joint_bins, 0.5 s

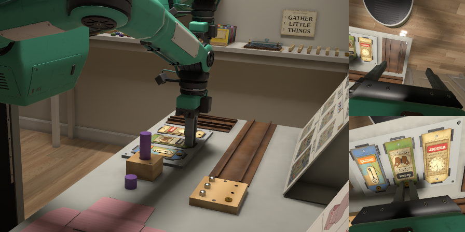R joints 105 15 -115 102 -80 67 -97, 521 1 18, 1 -1 -100, 1 100 -1, 13. L joints 103 64 -88 125 102 -98 61, 452 290 166, 0 0 -100, 1 100 0, 110. Torso joints 520. Base. Camera 815 -1004 393, -31 91 -29, 94 33 5

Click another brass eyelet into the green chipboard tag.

130 129 130 130 129 130 128 0 128 128 128 129 128 128 129 255 128 128 128 128
